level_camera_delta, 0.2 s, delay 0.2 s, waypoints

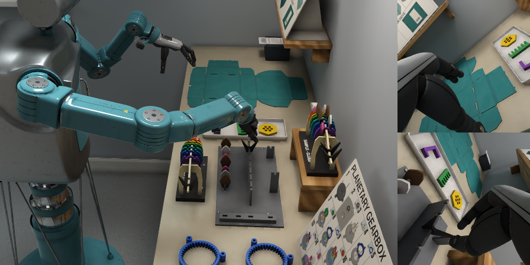R 178 900 1379, 42 91 6, 7 -10 99, 6, tips 15 32 124, 15 62 125, 6 43 74. L -79 826 1734, 20 98 2, -97 21 -11, 96, tips 15 12 123, 21 -106 124, 4 -106 125. Base. Camera 1013, 0 54 84, 100 0 0

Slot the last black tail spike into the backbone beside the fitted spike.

R500504499500500500499t500500500i500499500m500499499 L500501500 B501500500
